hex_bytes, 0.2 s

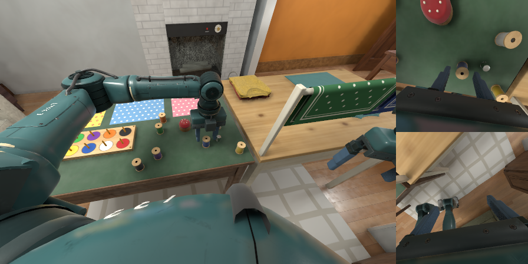R 403 325 165, 0 100 0, 97 0 -26, 110. L 31 410 344, -1 100 -1, 99 1 17, 52. Base. Head 15 48. Camera 1242, 0 74 67, 100 0 0

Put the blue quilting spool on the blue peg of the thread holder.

8008008008008008000007FC80A8D6800800800901800800800800800
